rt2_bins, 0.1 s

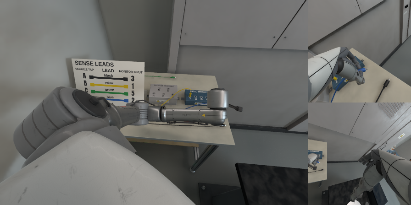R 544 -145 558, 0 0 -100, 100 0 0, 104, tips 9 -10 133, 25 112 135, 7 113 135, -11 113 131. L 672 134 115, 16 -11 -98, -93 -36 -11, 0, tips 18 -40 122, 19 -61 124, 7 -49 67, -11 -47 60. Base. Head 46 51. Camera 110 54 706, 44 46 -77, 72 -70 0

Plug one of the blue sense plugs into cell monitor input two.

0 128 128 128 128 128 128 0 128 128 128 128 128 128 128 128 128 128 128 128 126 138 136 146 132 123 254 128 128 128 128 128 128 128 128 128 128 128 128 128 128 128 128 128
